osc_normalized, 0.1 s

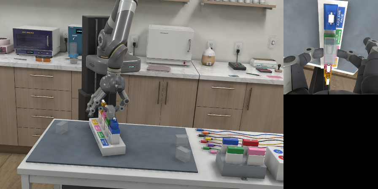R 530 -227 168, -2 -5 -100, -23 -97 6, 27, tips 0 -28 158, 30 95 176, 0 23 160, -30 95 176. Base. Camera 1775 -869 697, -80 52 -30, 53 85 6

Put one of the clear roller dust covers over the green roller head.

[0.001, 0.004, -0.031, 0.006, -0.001, 0.001, 0.84, 0.000, 0.000, 0.000, 0.000, 0.000, 0.000, 0.000, 0.000, 0.000, 0.000, 0.000, 0.000, 0.000, 0.000, 0.000]
